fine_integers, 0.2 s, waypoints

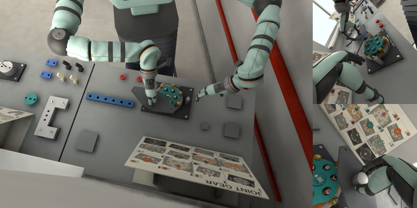R 507 -23 110, 0 -1 -100, 99 -15 0, 24, tips 12 20 104, 20 57 106, 5 57 105. L 539 206 119, 0 0 -100, 0 100 0, 81, tips 13 11 103, 20 -89 104, 6 -90 105. Base. Camera 851 -31 924, -36 2 -93, 13 99 -3
50687,-2266,10960,23777,20460,-79,2441,1243,1988,10447,1993,5683,10576,515,5693,10526,53924,20558,11932,-15,31390,-50,8060,1280,1070,10312,2001,-8901,10422,570,-8954,10528,0,0,0

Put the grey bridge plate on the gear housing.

48221,3931,11352,20854,23518,-33,957,1453,4028,9852,1905,4583,10277,455,4822,10245,53912,20512,11942,-16,31387,-54,8060,1273,1090,10361,2014,-8876,10439,578,-8977,10524,-60,-10,1
